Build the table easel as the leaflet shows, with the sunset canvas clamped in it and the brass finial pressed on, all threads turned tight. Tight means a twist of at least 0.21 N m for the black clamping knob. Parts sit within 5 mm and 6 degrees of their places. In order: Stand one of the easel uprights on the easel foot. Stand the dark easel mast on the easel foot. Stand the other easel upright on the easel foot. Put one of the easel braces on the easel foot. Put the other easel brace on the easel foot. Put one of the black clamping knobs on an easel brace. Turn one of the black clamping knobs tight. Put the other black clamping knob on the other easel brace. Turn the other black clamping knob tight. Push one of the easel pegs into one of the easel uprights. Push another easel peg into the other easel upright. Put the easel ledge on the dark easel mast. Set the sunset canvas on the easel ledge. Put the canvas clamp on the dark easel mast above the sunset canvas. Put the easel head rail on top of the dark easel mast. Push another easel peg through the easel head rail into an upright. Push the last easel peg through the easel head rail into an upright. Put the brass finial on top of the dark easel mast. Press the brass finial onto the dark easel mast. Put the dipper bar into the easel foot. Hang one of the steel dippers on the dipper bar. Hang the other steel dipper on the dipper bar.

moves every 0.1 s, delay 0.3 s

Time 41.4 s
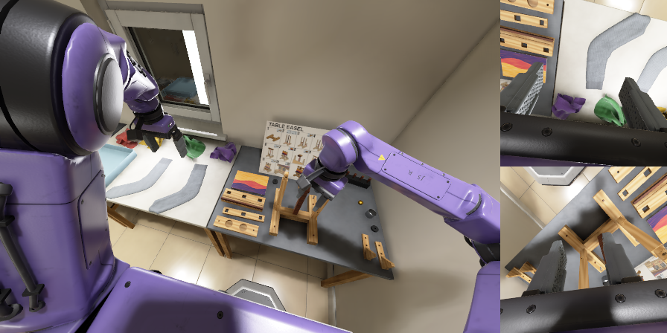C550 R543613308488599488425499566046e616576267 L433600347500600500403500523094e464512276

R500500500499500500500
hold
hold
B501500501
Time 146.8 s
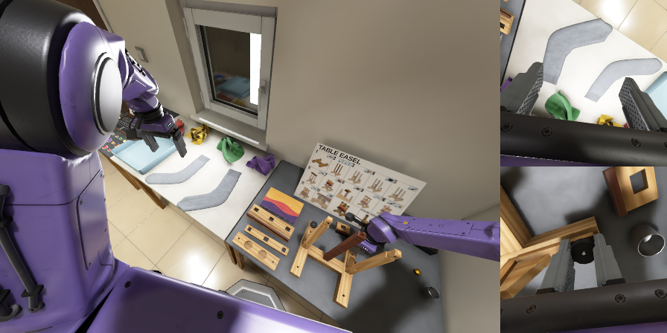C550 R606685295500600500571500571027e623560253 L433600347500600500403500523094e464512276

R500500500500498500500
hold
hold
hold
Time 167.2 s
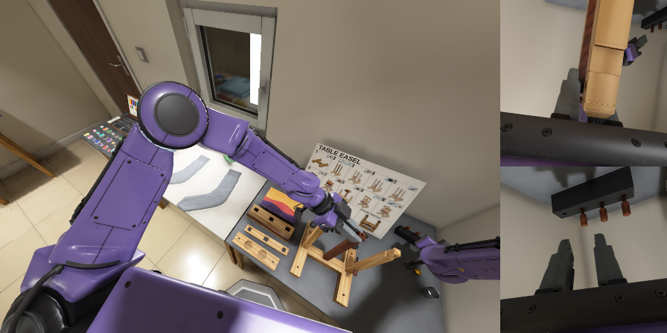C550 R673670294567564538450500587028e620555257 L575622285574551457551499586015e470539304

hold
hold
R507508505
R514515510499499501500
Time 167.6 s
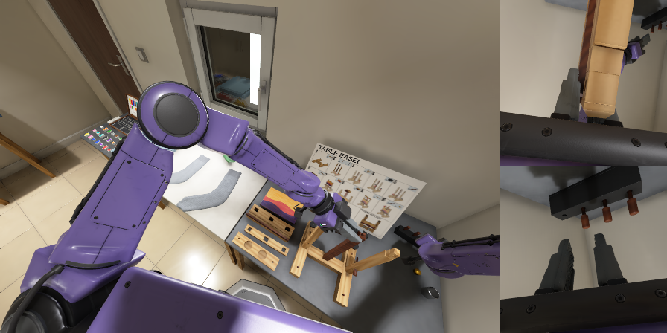C550 R675672295567564538452499588028e620557257 L575622285574551457551499586015e470540304

R521521514
R522522515499499501500
R519520513
R514515510499499500500
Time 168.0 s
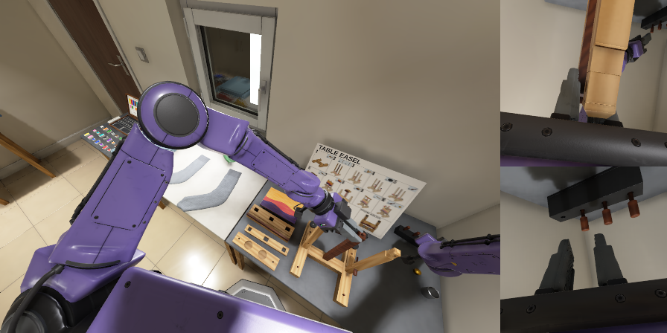C550 R678675297567564538451499587028e621562258 L575622285574551457551499586015e470539304

R508508505
R503503502
hold
hold
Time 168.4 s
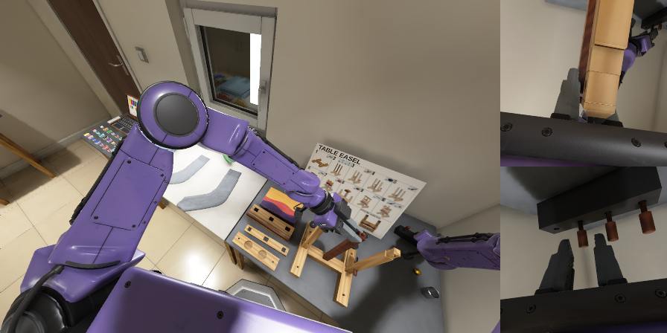C550 R685682302566565538451500587028e621570260 L575622285574551456551499586015e470539304

R500500500500500500472 L499503499500500501500
R500498500 L499506498
R500486501 L498508497500500502500
R499471501500500501500 L497511496500500503500
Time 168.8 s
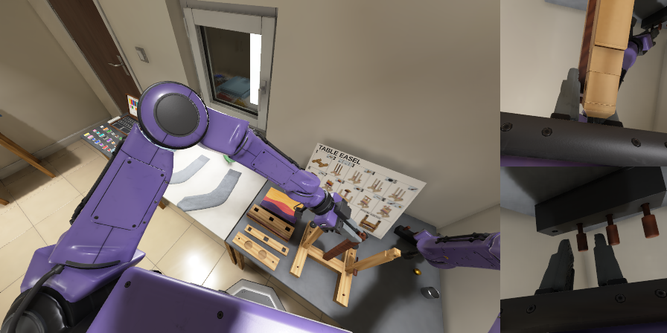C550 R685683302566565538450500587011e621571260 L575622285574551457551499586015e470539304

R493461495497499506500 L497511496
R484460485493499512500
R469473466487500522500
R457489449482502530500
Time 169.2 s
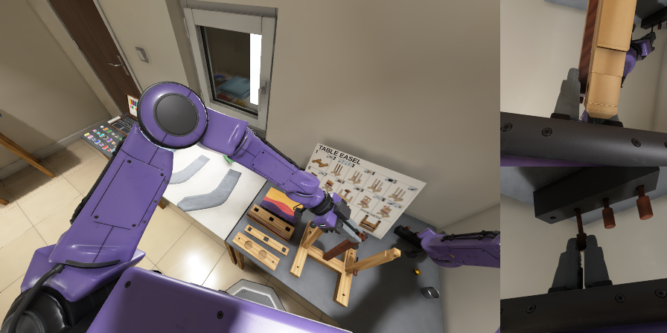C550 R684674302564567537450500587010e621562258 L575622285575550457550499586015e469540305

R447502439481508535500
R442507438483514536500
R437512445486520536500
R432515452488524536500
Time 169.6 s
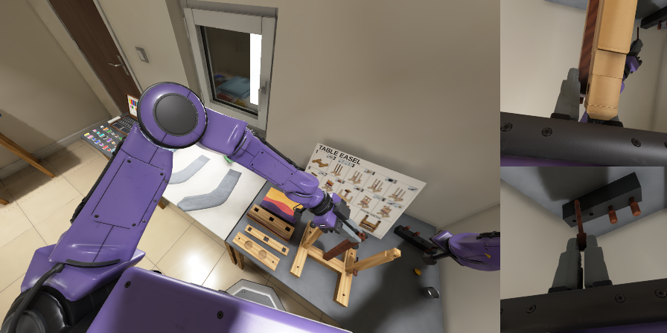C550 R670667286539590522452500588010e617544254 L575622285575550457550499586015e469540305

R427518462489528535500
R423519468489530534500
R421517473487531534500
R420513473485529534500
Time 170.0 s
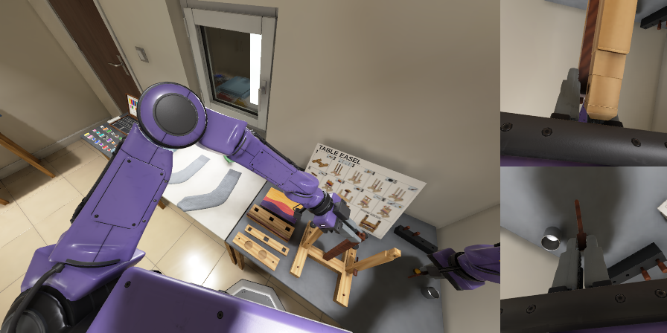C550 R646672268499600501480498598010e613541257 L574622285575550457550499587015e469540305

R421507472483526534500
R421501470482523535500
R422493468482519537500
R423486467483515539500e516532494
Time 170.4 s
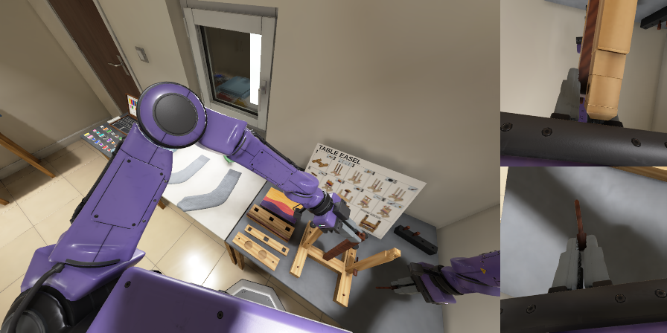C550 R617677258457590492514515598010e616548259 L574622285575550457550499587015e469540305

R424480470486513541500
R425476475489514542500
R428476487491520541500
R432478501492526538500
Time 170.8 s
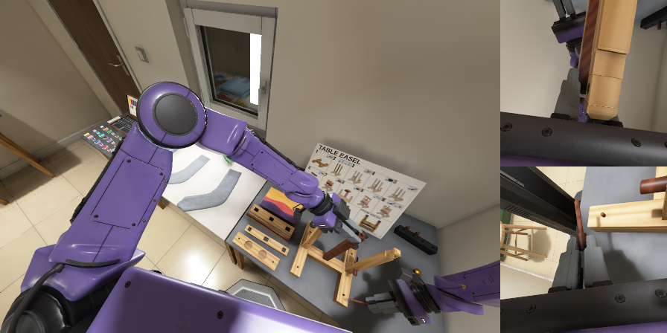C550 R588673246419557489520544588010e621559257 L574622285575550457550499586015e469540305

R441483517492532533500
R450488530490536528500e512549461
R462494538487538524500e505548467
R472499542484538522500e499545477
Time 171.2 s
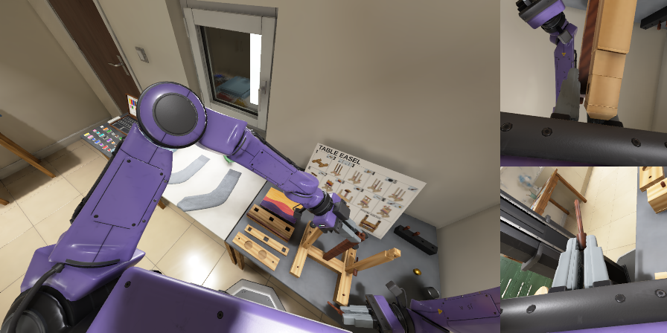C550 R562665245402512513518562576010e629576244 L574622285575551457550499586015e469540305

R481504543481538521500e495542484
R486509542478537521500
R490512539476535522500
R492514535476532523500
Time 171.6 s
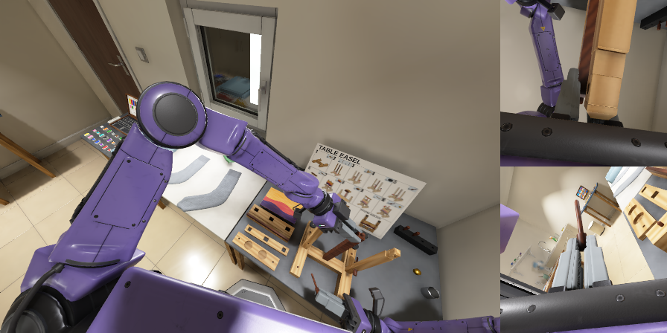C550 R550664260418491557527581552010e630593235 L574622285575551457550499586015e469540305

R494514529478528523500
R495513524481523522500
R499510520486516517500
R502507517490510511500
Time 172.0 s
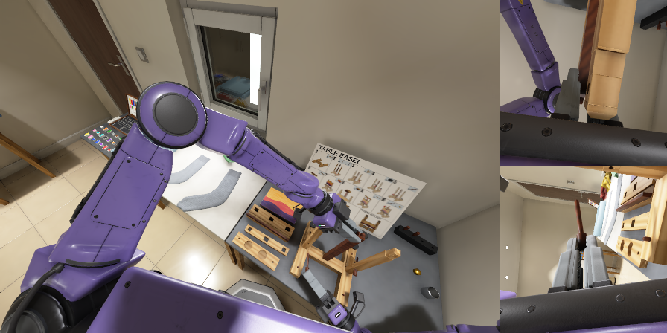C550 R546669275454494589512598513010e625607233 L574622285575551457550499586015e469540305

R503504511495505505500
hold
hold
hold
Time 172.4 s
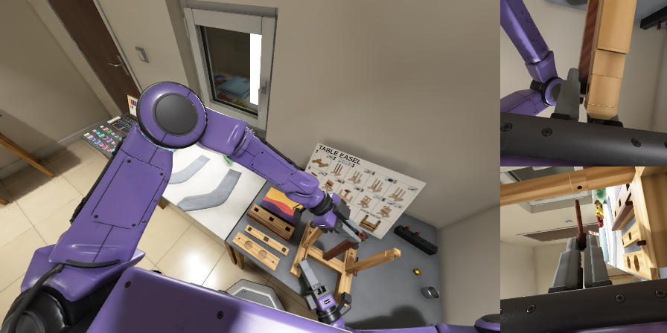C550 R546671280466499594500600501010e623611233 L574622285575551457550499586015e469540305

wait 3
R501501501499501500500
R503502503499504500500
R504503505499505500500
R504502505
R504501506
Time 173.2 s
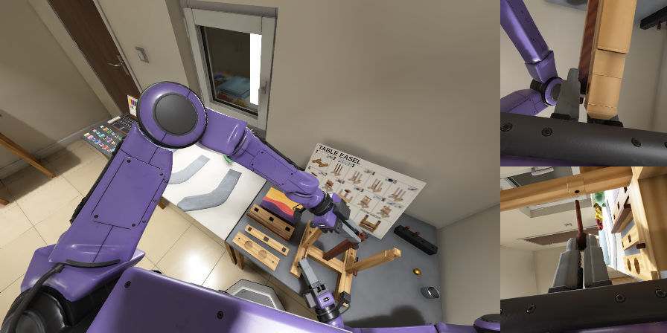C550 R547672281468500595500600500010e623612233 L574622285575551457550499586015e469540305

R504500506
R504500506
R504500506
R504500506
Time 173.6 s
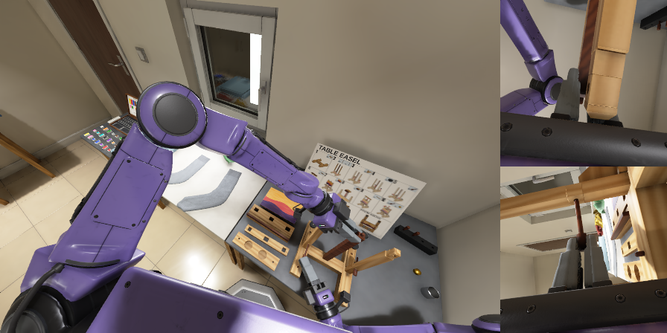C550 R548672283471500596500600500010e623612233 L574622285575551457550499586015e469540305

R504500507
R505500507
R505500508
R505500508
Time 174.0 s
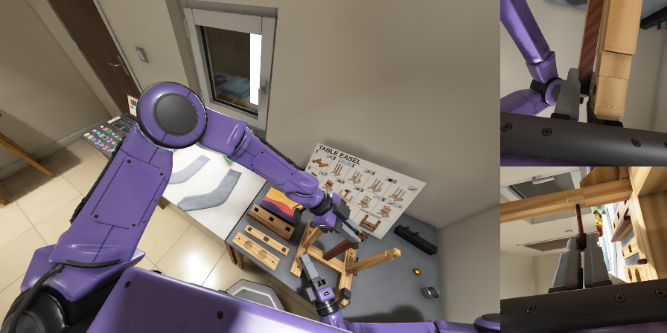C550 R549672285470500595500600500010e623611233 L574622286575551457550499586015e469540305

R505501508
R505501508
R505500508
R505500508
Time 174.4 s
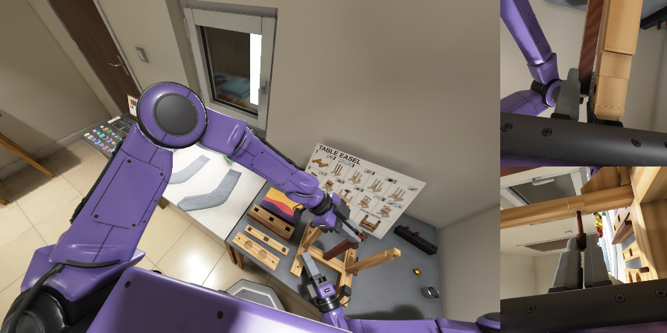C550 R550672287470500595500600500010e624610234 L574622286575551457550499586015e469540305

R505500508
R505500508
R505500508
R505500508
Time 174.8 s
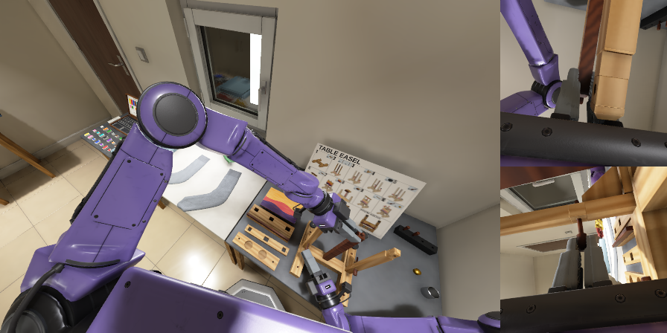C550 R552672289470500595500600500010e624609234 L574622286575551457550499586015e469540305

R505500508
R505501507
R504501506
R504501506
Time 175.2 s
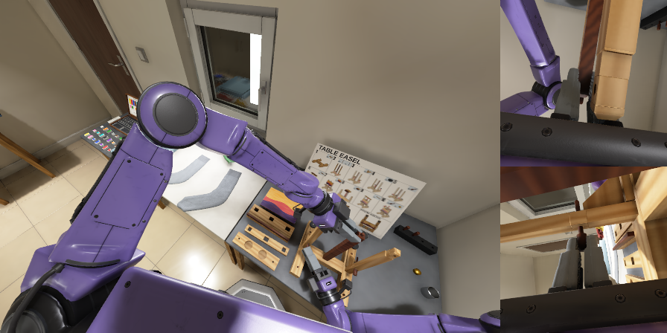C550 R553672291470500595500600499010e624609234 L574622286575551457550499586015e469540305

R504500506
R504500506
R504501506
R504501506
